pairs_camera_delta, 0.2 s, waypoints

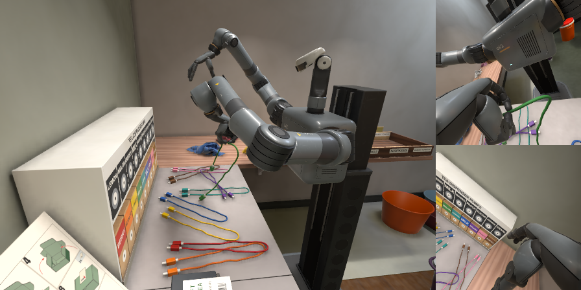R -77 -335 1151, -1 94 34, -99 3 -12, 96, tips 17 -13 122, 29 106 123, 6 107 125, -18 107 121. L 39 -5 902, -1 94 34, -79 20 -58, 0, tips 18 -33 107, 24 -50 109, 6 -44 65, -13 -42 58. Base. Camera 567, 1 -94 -33

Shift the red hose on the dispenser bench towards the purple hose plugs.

R: position x=+0 y=+0 z=+1 rotation rx=+0.0 ry=-0.1 rz=-0.1 thumb thumb_x=+0 thumb_y=+0 thumb_z=+0 index index_x=+0 index_y=+0 index_z=+0 middle middle_x=+0 middle_y=+0 middle_z=+0 ring ring_x=+0 ring_y=+0 ring_z=+0 | L: position x=+40 y=+19 z=-2 rotation rx=-0.4 ry=+6.2 rz=+1.8 grip=+1 thumb thumb_x=+0 thumb_y=-4 thumb_z=-1 index index_x=+0 index_y=+5 index_z=-3 middle middle_x=+0 middle_y=+0 middle_z=+0 ring ring_x=+0 ring_y=+0 ring_z=+0 | base forward=+0 left=+0 turn_left=+0.0
